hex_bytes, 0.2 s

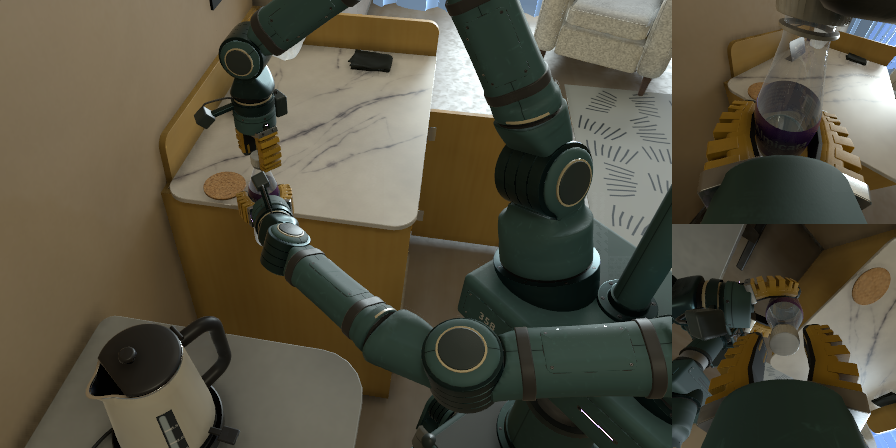R -135 594 785, 0 100 0, -60 0 80, 42. L -137 698 790, -28 24 93, 96 1 29, 52. Camera 849, 0 70 72, 100 0 0

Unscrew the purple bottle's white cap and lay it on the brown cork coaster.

8008008008008008008AC80080080080080080084B
